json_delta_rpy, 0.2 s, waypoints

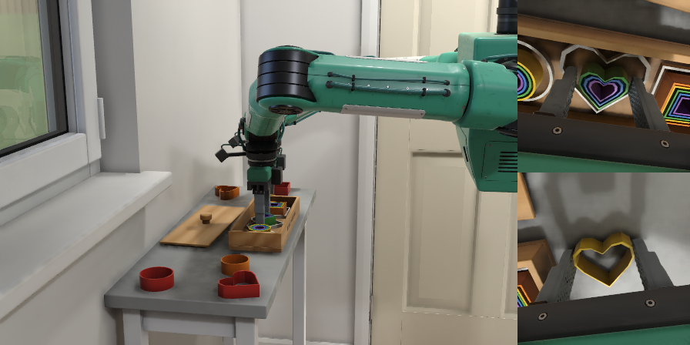R 598 -202 23, 0 0 -100, 2 -100 0, 60. L 573 1 37, 0 0 -100, 0 -100 0, 55. Base. Camera 296 1447 484, 19 -96 -23, -98 -19 -1

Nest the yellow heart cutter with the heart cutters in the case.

{"right": {"position": {"x": -0.2, "y": 0.1, "z": 1.9}, "rotation": {"roll": -0.1, "pitch": -0.1, "yaw": 0.0}, "grip": 0.47}, "left": {"position": {"x": 0.3, "y": 0.1, "z": 2.1}, "rotation": {"roll": 0.3, "pitch": -0.1, "yaw": 0.5}}, "base": {"forward": 0.0, "left": 0.1, "turn_left": 0.0}}
